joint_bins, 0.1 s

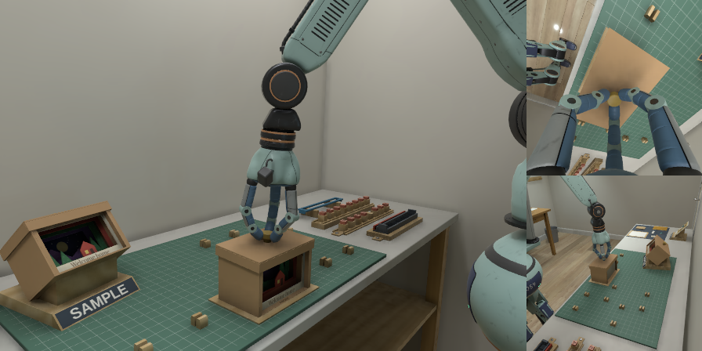R joints -34 24 118 -10 28 42, 359 248 128, 7 4 -100, 100 -1 7, 16, tips 0 -16 147, 14 8 147, -14 8 146. Torso joints 286. Base. Camera -72 778 349, 63 -75 -17, -76 -65 2

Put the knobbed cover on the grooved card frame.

129 130 126 132 130 124 1 128 128 128 128 128 128 128 128 128 128 128 128 128
